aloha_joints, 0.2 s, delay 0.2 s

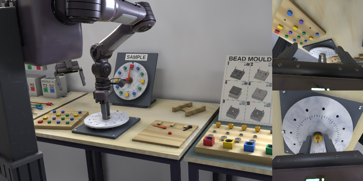R joints 79 -10 -120 81 -61 -7 -123, 346 93 56, 0 0 -100, -82 -57 0, 35. L joints 93 78 -123 90 -61 34 -3, 369 379 144, -14 -53 -84, 97 -26 0, 110. Torso joints 887. Base. Camera -530 -1083 571, 65 71 -27, 73 -68 -7
[1.617, 1.353, -2.146, 1.565, -1.072, 0.586, -0.057, 1.00, 1.378, -0.170, -2.096, 1.413, -1.060, -0.116, -2.144, 0.32, 0.887, 0.000, 0.000, 0.000]

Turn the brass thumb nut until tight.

[1.620, 1.355, -2.145, 1.567, -1.076, 0.585, -0.057, 1.00, 1.391, -0.178, -2.108, 1.418, -1.050, -0.104, -2.306, 0.00, 0.886, 0.000, 0.000, 0.000]
